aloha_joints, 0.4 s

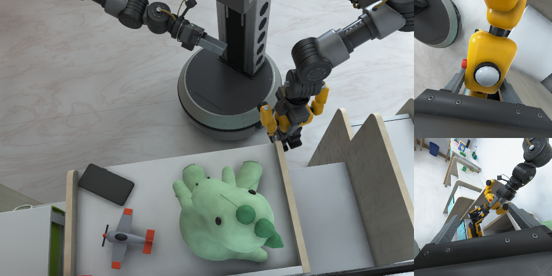R joints 94 4 -111 119 6 -10 -142, 299 215 364, -25 93 -27, 59 36 73, 109. L joints -12 113 -2 130 -58 9 103, 343 484 266, 8 -8 -99, 52 85 -3, 70. Torso joints 644. Camera 821 659 1280, -26 -30 -92, -61 79 -8
[-0.201, 1.973, -0.039, 2.262, -1.015, 0.149, 1.798, 0.63, 1.647, 0.062, -1.942, 2.080, 0.104, -0.179, -2.487, 0.99, 0.644]

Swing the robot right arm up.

[-0.013, 1.905, -0.291, 2.005, -1.056, 0.231, 1.190, 0.54, 1.645, 0.063, -1.943, 2.077, 0.104, -0.170, -2.488, 1.00, 0.644]
